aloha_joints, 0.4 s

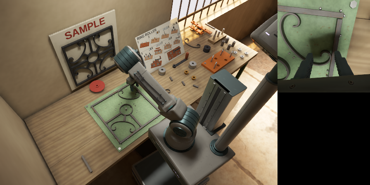R joints 62 51 -40 110 51 39 -62, 42 -483 69, -1 -1 -100, -95 -31 1, 44. Torso joints 581. Base. Camera 481 274 1134, -33 -52 -79, -85 53 0
[1.075, 0.889, -0.694, 1.913, 0.897, 0.676, -1.076, 0.40, 0.581, 0.000, 0.000, 0.000]

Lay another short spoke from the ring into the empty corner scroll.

[1.296, 0.923, -0.736, 1.879, 0.931, 0.726, -1.122, 0.40, 0.581, 0.000, 0.000, 0.000]
